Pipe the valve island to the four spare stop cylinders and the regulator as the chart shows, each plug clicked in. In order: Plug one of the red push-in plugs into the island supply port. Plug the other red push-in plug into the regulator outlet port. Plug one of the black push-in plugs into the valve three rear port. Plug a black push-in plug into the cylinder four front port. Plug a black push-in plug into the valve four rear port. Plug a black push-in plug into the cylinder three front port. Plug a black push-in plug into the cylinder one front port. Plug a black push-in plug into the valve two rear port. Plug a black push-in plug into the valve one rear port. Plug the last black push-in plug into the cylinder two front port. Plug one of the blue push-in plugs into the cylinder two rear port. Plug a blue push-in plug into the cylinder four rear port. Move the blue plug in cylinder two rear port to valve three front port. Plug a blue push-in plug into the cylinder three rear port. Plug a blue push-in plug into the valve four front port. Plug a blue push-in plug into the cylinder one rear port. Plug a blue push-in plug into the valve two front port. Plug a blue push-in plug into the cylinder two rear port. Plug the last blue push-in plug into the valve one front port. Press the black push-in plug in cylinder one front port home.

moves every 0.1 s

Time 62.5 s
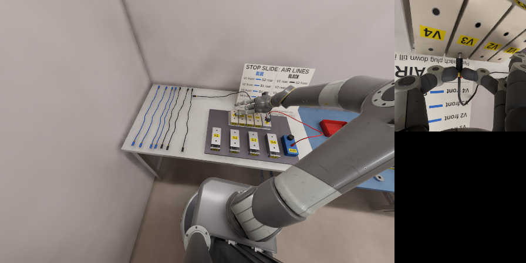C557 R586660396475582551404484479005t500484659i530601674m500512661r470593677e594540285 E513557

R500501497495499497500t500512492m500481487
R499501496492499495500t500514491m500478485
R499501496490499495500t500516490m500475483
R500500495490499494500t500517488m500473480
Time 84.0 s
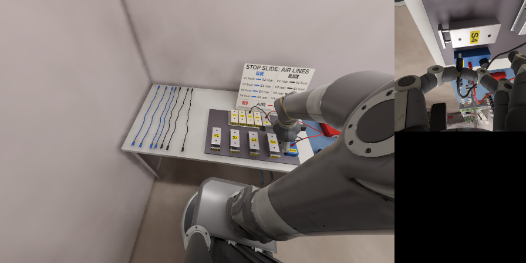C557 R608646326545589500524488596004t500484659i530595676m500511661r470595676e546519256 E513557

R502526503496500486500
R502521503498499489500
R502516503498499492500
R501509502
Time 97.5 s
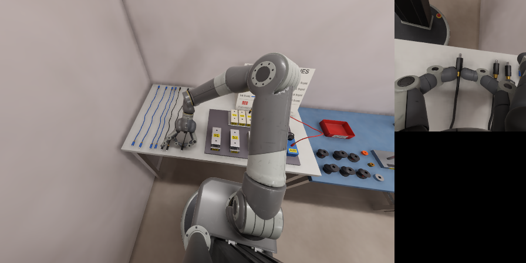C557 R476671332480581444402483510005t500483659i530607670m500511661r470603674e549552322 E513557

R499493500i500492505r500504497
R500498500i500491504
hold
hold
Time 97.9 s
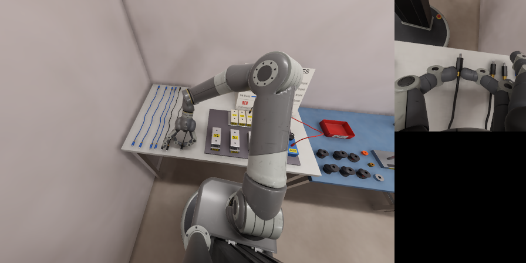C557 R476669332481581444402483510005t500483659i530596675m500511661r470601674e549551321 E513557

R502492498499499500500i500498501r500506496
R505484495499497500500
R510475489498494499500
R516468483496491499500
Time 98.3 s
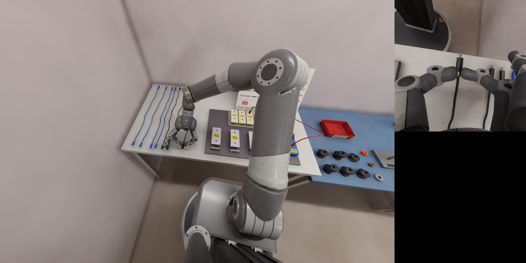C557 R479663330484580442401484505005t500483659i530595676m500511661r470602674e549548318 E513557

R520464478494488499500t500511493m500484490
R524462476493486498500t500512492m500481488
R529463481494485497500t500514491m500478486
R534466489496486497500t500516490m500476484
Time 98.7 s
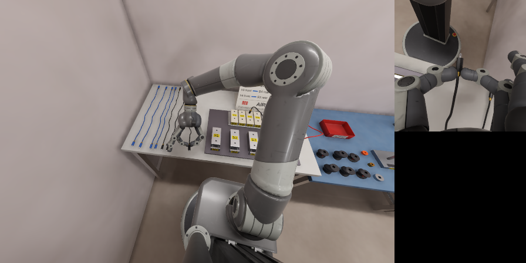C557 R490647320497576434402485487005t500483659i530594676m500511661r470602674e552540309 E513557

R538472504500488497500t500517488m500474481
R541477517503491498500t500519487m500471479
R542482526504493498500
R541486530506494498500
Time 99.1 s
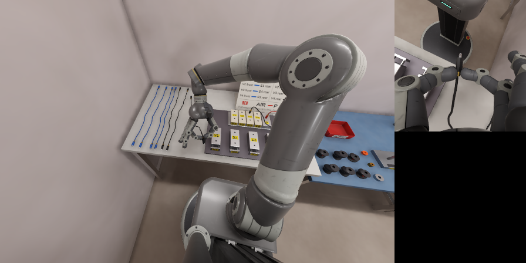C557 R507636326508578438404488473004t500483659i530594676m500511661r470602674e555534301 E513557

R539489534507496498500
R538491536508497498500
R538494538508498499500
R537495538509499499500
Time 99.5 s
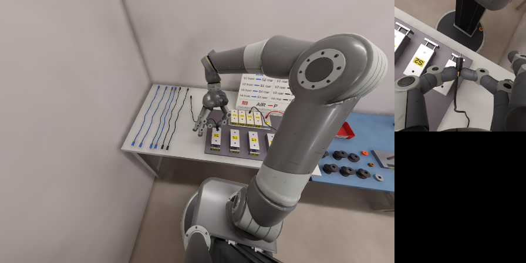C557 R524632342511585448405493468004t500483659i530594676m500511661r470602674e558533298 E513557

R536495538510499499500
R535496539510499499500
R535497540509500499500
R535497540509500499500
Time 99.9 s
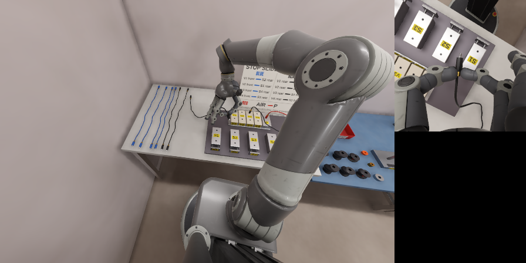C557 R539631360512591460406498467004t500483659i530594676m500511661r470602674e562535299 E513557

R535497539510500499500
R535497539510500499500
R536497539510501499500
R537497538509501499500
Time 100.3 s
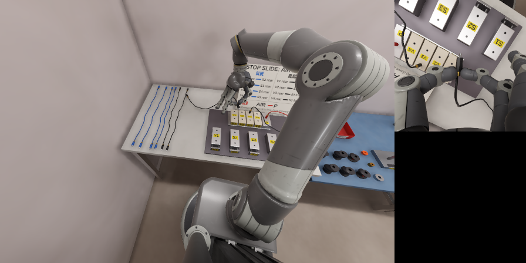C557 R555629377512595473405503468004t500483659i530594676m500511661r470602674e566538303 E513557

R537497536509500499500e514511508
R538497536509500500500
R540496534507500500500
R543495531506499500500
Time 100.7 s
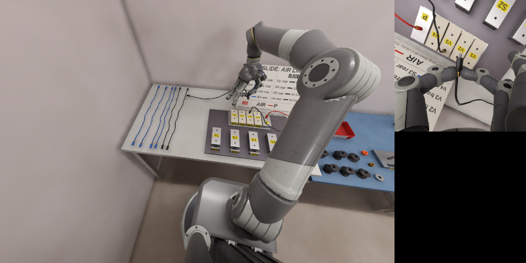C557 R571628393512598483405506469004t500483659i530594676m500511661r470602674e572544308 E513557

R545494523503497502500
R548493512499496503500
R546496494497494506500
R537501479497493509500
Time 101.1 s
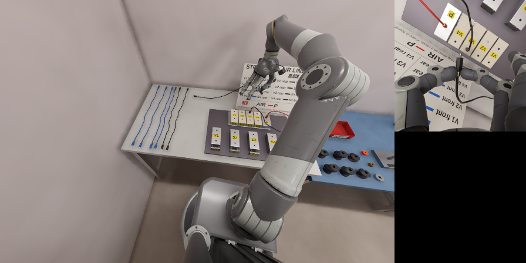C557 R591625398507598483407500463004t500483659i530594676m500511661r470602674e579550311 E513557

R526507478504494510500
R515513486512497509500
R506515493516499509500e525486461
R502516496517500509500
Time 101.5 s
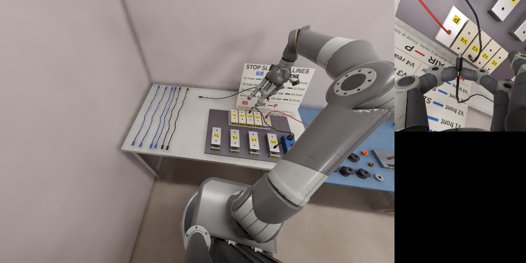C557 R599630392494600496410493457004t500483659i530594676m500510661r470602674e589545298 E513557

R501518498517500508500
R499520499517500508500
R498523500518500509500
R499526500518500509500
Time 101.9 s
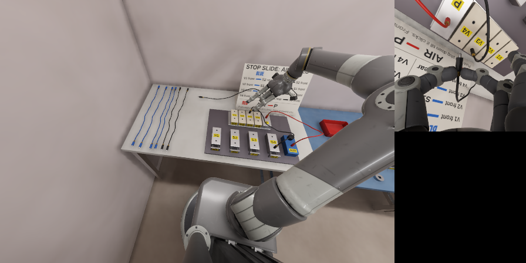C557 R599639392482596521411493455004t500483659i530594676m500510661r470602674e598543284 E513557

R499528501516500507500
R498528502513500506500
R498525502510500505500
R498520502507500504500
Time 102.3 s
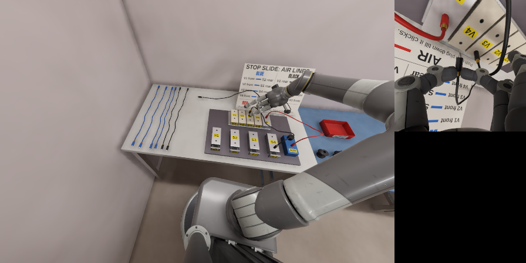C557 R598651393473588539412494453004t500483659i530594676m500510661r470602674e608548277 E513557

R498511501t500521486m500471478
Rt500519487m500472480
R500500500501500500500t500516490i500497501m500477485r500504498
Rt500513492i500494502m500482489r500503498
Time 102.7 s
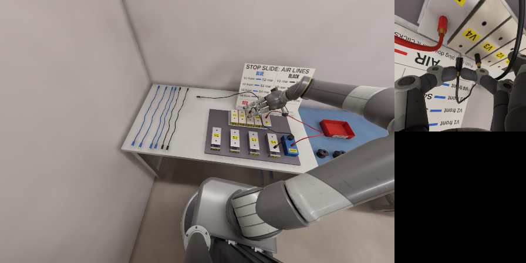C557 R598654393472587541412494453004t500483660i530594676m500510661r470602674e611550276 E513557

R500500500t500511493i500497501m500484491r500503498
Ri500501500r500503498
Rr500500499
hold
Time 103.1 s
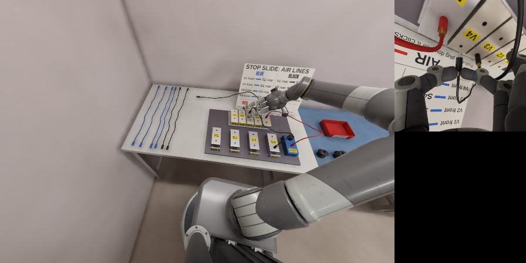C557 R598654393472586542412494453004t500483659i530593677m500510661r470606672e611550276 E513557

R500503499501501501500i500501499r500498501
R500505499r500494503
R500507499502500501500
R499509499502500501500
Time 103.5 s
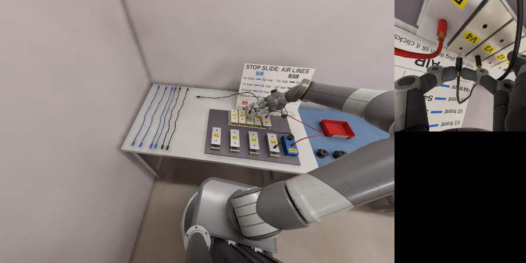C557 R598656393471585543412493454004t500483659i530593676m500510661r470600674e612552275 E513557

R498508499i500501500r500496502
R499506500
R499504502501500500500
R498503503
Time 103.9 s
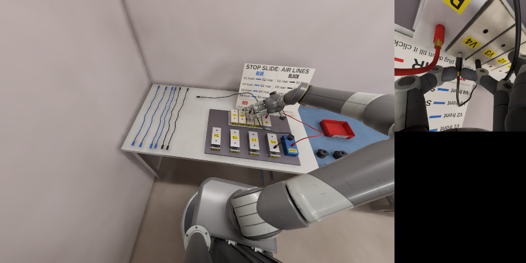C557 R597659393470585544412493454004t500483659i530594676m500510661r470597676e614553275 E513557

R498503503
R499504503
R500503501
R501502499499500500500t500512493m500482489r500499500
